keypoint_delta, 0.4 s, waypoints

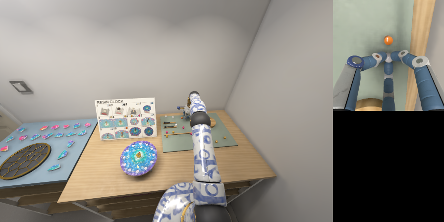R 174 675 734, -11 98 18, 47 -11 88, 10, tips 0 -12 146, 11 7 146, -12 7 146. Base. Camera 705, 0 64 77, 100 0 0

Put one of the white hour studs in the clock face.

R498486497505500509495502491t500509495i488493493m512493493 B500500500
